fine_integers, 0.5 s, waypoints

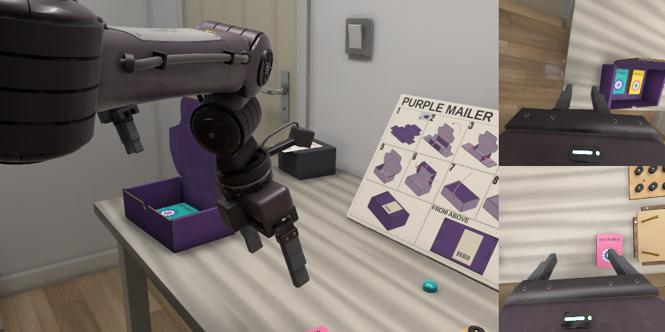R 341 -385 948, 32 -5 -95, -19 -98 -1, 100. L 470 216 961, 18 -27 -95, -9 -96 26, 36. Base. Camera -92 -834 1269, 63 72 -30, 75 -66 -2
34066,-38546,94775,30638,-2930,5046,9960,47029,21608,96091,28562,-961,2805,3588,0,0,0

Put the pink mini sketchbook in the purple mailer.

32090,-45609,88375,30399,-3335,5324,9960,47029,21608,96091,28548,-983,2844,3588,25,-14,-3
